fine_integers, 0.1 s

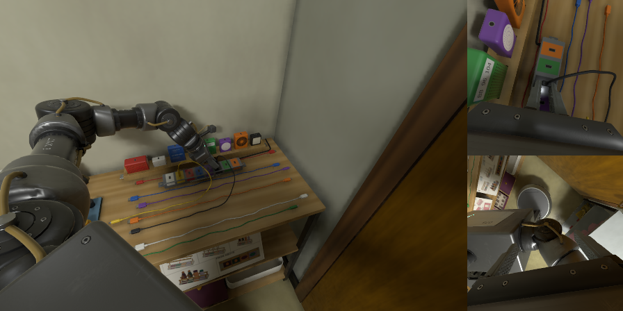R 137 -265 548, -12 8 -99, 18 -98 -10, 110. L 571 445 48, 40 -30 -87, -60 -80 0, 16. Base. Head 34 42. Camera 120 47 629, 62 42 -67, 56 -83 0
13676,-26541,54757,-30316,-2810,1766,11000,57062,44477,4791,27414,-9129,7265,1583,0,0,0,5951,7328

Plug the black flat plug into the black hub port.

13627,-26587,54748,-30311,-2810,1758,11000,57070,44489,4773,27393,-9130,7265,3083,6,0,2,5946,7328
